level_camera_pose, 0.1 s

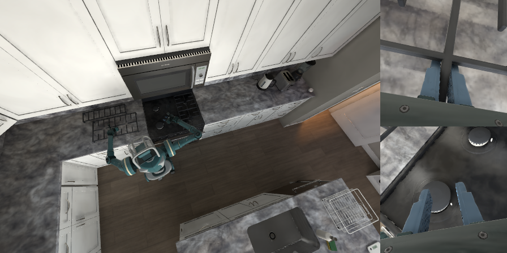R -216 1524 746, -67 64 37, 48 0 88, 34. L -847 1672 675, -18 75 63, 96 0 28, 11. Base. Camera 1722, 6 92 39, 100 -6 0
R446881437433564537548500588034 L288918419482575563596500528011 B500500500

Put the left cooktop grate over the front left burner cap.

R447881436433564537548500588034 L292904417484571569597500522000
